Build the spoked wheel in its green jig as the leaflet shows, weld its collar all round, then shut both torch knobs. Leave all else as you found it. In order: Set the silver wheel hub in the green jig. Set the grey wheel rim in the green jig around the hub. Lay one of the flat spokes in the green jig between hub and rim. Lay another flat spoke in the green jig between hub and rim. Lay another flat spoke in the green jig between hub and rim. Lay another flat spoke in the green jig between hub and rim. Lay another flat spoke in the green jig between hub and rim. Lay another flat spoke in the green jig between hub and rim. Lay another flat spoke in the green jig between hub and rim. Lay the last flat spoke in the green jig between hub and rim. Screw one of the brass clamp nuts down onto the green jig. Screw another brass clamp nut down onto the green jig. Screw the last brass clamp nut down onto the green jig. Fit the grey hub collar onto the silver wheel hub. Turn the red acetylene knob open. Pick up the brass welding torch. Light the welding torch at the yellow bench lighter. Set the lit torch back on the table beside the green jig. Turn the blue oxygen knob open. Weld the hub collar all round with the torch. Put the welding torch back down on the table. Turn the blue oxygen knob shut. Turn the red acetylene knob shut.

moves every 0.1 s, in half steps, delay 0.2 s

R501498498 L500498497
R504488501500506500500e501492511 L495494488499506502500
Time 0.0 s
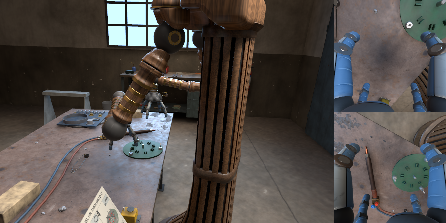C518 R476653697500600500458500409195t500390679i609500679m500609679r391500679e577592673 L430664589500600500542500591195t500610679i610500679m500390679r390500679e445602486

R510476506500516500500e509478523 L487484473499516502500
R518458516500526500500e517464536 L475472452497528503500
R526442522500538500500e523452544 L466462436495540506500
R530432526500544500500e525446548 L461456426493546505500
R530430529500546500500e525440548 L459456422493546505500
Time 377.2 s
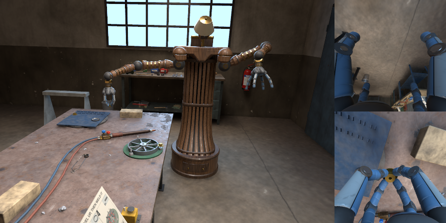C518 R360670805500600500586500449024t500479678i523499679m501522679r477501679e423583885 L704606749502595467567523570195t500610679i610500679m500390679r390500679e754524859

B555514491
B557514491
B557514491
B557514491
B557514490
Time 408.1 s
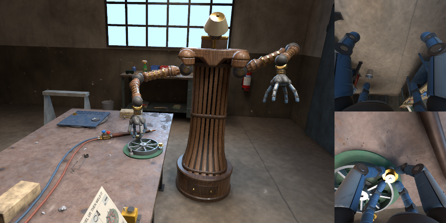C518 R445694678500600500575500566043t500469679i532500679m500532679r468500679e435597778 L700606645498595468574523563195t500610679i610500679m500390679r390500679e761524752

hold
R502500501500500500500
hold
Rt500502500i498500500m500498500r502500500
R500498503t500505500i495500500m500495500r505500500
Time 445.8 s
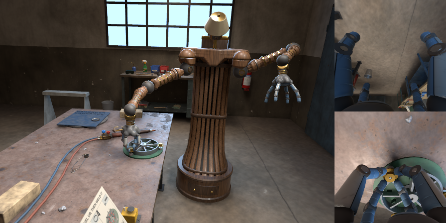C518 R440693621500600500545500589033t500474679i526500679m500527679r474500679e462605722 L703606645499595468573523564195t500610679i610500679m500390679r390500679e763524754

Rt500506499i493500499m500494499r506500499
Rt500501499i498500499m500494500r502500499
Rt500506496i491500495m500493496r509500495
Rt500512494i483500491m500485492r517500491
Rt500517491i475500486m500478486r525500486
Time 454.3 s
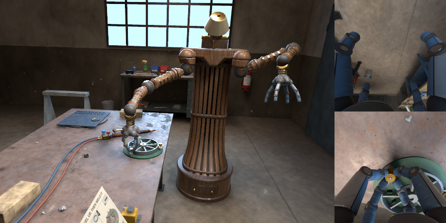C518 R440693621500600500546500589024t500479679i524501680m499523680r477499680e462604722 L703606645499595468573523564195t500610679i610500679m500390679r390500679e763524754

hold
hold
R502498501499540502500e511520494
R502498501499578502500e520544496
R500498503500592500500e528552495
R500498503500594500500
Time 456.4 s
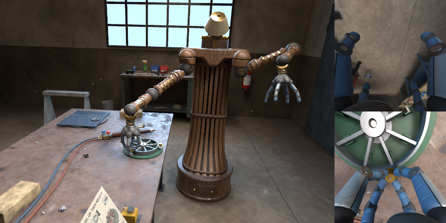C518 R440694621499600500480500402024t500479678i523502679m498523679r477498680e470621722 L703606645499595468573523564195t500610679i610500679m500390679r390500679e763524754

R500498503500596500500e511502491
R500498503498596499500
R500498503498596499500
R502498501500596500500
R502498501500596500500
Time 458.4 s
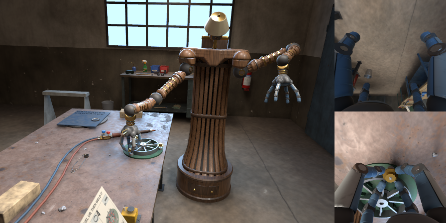C518 R440694621500600500458500591045t500468679i532500679m500532679r468500679e479629718 L704606645499595468573523564195t500610679i610500679m500390679r390500679e763524754

R499498504500406500500
R499498504498402499500
R499498502498404499500
R499498502500404500500e488478495
R500498503500404500500
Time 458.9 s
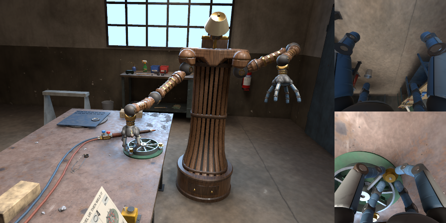C518 R440694621500600500410500544042t500469679i532500679m500531679r468500679e476627719 L703606645499595468573523564195t500610679i610500679m500390679r390500679e763524754

R499498504501404498500
R500498503501404498500
R502496501500404500500
R500498503500404500500e491484498
R500498503498404499500
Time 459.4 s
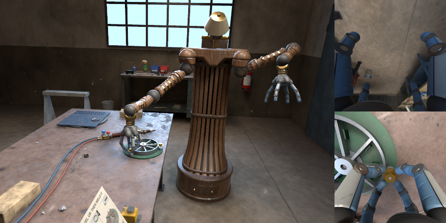C518 R440694621500600501416500446042t500469679i532500679m500531679r468500679e473623720 L703606645499595468573523564195t500610679i610500679m500390679r390500679e763524754

R497498503498404499500
R500498503500402500500
R500498503500404500500
R502498501500404500500e494480492
R500498503500404500500
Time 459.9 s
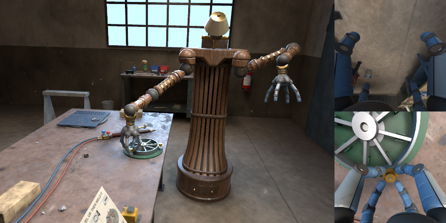C518 R440694621500600500484500401042t500469679i532500679m500531679r468500679e471621721 L703606645499595468573523564195t500610679i610500679m500390679r390500679e763524754

R500496503500404500500
R500498503500404500500
R500498503500404500500
R502498501500404500500e495480493
R502498501500404500500
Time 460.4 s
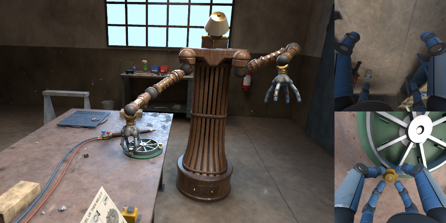C518 R440694621500600500570500428042t500469679i532500679m500531679r468500679e468618722 L703606645499595468573523564195t500610679i610500679m500390679r390500679e763524754

R497498503500406500500
R499500504500408500500e497484495
R500498503500408500500
R500496503498408499500
R500498503498426499500
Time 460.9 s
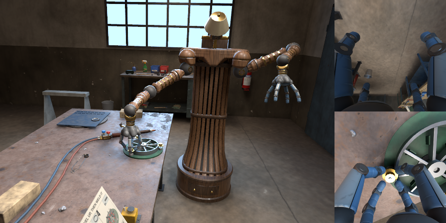C518 R440694621500600500599500512042t500469679i532500679m500531679r468500679e466614722 L703606645499595468573523564195t500610679i610500679m500390679r390500679e763523754

R500498503500462500500
R502498501
hold
hold
Rt500505500i496500500m500495500r505500500
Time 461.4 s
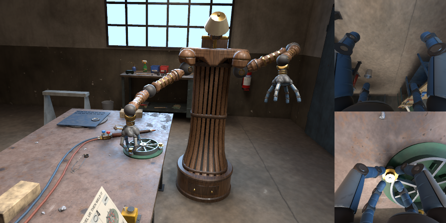C518 R440694621500600500580500561042t500469679i532500679m500531679r468500679e465613722 L703606645499595468573523564195t500610679i610500679m500390679r390500679e763523754

hold
Rt500505500i496500500m500495500r505500500
Rt500505500i495500500m500495500r505500500
Rt500505500m500495500r505500500
Rt500505500i495500500m500495500r505500500
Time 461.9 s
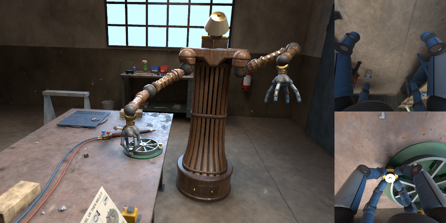C518 R440694621500600500580500560032t500474679i528500679m500526679r473500679e465613722 L703606645499595468573523564195t500610679i610500679m500390679r390500679e763523754

Ri495500500m500499500r506500500
Rt500504498i495500498m500494497r506500497
Rt500514492i481500489m500479488r520500488
Rt500523485i468500478m500466478r533500477
R500498503500518500500t500527482i462501473m499461472r539500472
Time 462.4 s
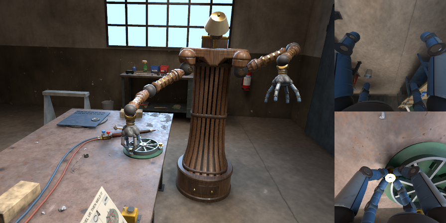C518 R440694621500600500580500560026t500478680i525500680m500524680r476500680e465612722 L703606645499595468573523564195t500610679i610500679m500390679r390500679e763523754

R500498503500558500500t500526483i463503474m497461473r538498473e519524493
R500498503499586502500
R500498503499596502500m496462473
R500498503499598502500
R500498503499596502500
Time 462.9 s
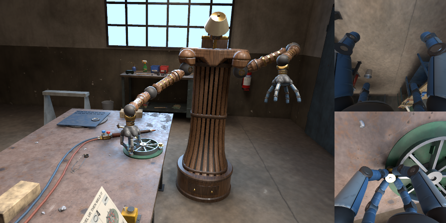C518 R440694621500600500599500517024t500480678i524496679m504523679r478503679e468616722 L703606645499595468573523564195t500610679i610500679m500390679r390500679e763524754

R500498503500596500500
R500498503500596500500
R502498504500596503500e508504494
R502498504500596503500
R500498503500596500500
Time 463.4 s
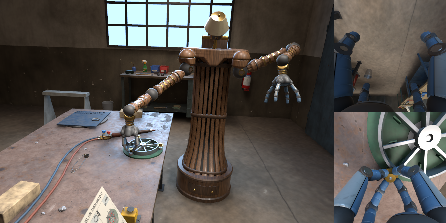C518 R440694621501600500572500431024t500480678i524496679m504523679r478503679e470620721 L703606645499595468573523564195t500610679i610500679m500390679r390500679e763524754

R500498503500596500500
R502498501502596501500
R502498501502596501500
R502498501502596501500e510498488
R502498501500598500500
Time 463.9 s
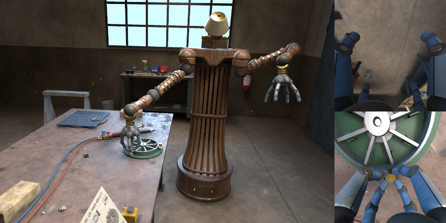C518 R440694621500600500487500401024t500480678i524496679m504523679r478503679e472623721 L703606645499595468573523564195t500610679i610500679m500390679r390500679e763524754

R500498503500598500500
R502498501501598498500
R500498500501598498500
R500498500500586500500
R499496504500550500500
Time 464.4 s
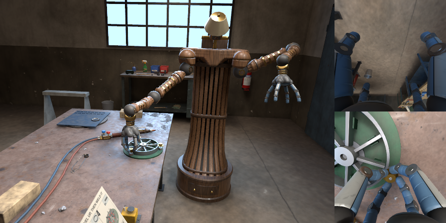C518 R440694621501600500409501458021t500480678i519485676m515521678r479517677e476626719 L704606645499595468573523564195t500610679i610500679m500390679r390500679e763524754

R499496504500516500500i477513484m483466476r534481477
hold
hold
Rt500523485i478511485m484467477r531482478
Rt500513492i488510493m485478486r521482487
Rt500497498i507510502m485498497r502482498
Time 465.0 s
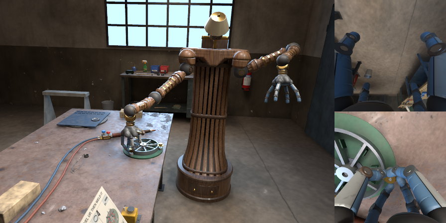C518 R441694621501600500402501479018t500481678i512487672m518519676r482521676e477627719 L704606645499595468573523564195t500610679i610500679m500390679r390500679e763524754

Rt500488501i519510507m485511502r488482503
Rt500487501i521511507m484515503r485482503
Rt500489503i518510506m494515504r487484503
Rt500497501i507506502m495507502r494493501
Ri501503500m497501500r499497500
Ri497501499r501500500
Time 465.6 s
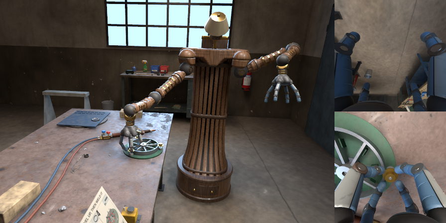C518 R440694621500600500402500479046t500467679i534498679m503532679r467501679e477627719 L703606646499595468573523564195t500610679i610500679m500390679r390500679e762524754

Rm500499500
Rr501501500
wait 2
R502476507500498500500
R506456511500492500500t500497500i503500500m500503500r497500500e488492508
R519446527500476500500t500492500i509500500m500508500r491500500
